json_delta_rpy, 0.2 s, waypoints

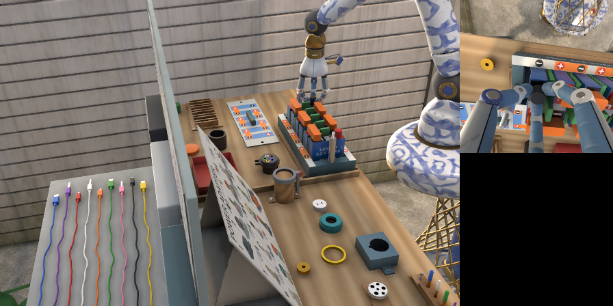R 378 -255 117, 0 0 -100, 36 93 0, 16, tips 0 -14 146, 15 9 146, -14 8 146. Base. Camera 858 1106 838, -12 -83 -54, -98 17 -5

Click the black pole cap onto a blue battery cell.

{"arm": {"position": {"x": -0.1, "y": -0.1, "z": -1.4}, "grip": 0.01, "thumb": {"thumb_x": 0.0, "thumb_y": 11.7, "thumb_z": -5.8}, "index": {"index_x": -14.7, "index_y": -8.9, "index_z": -7.7}, "middle": {"middle_x": 15.0, "middle_y": -7.2, "middle_z": -8.0}}}
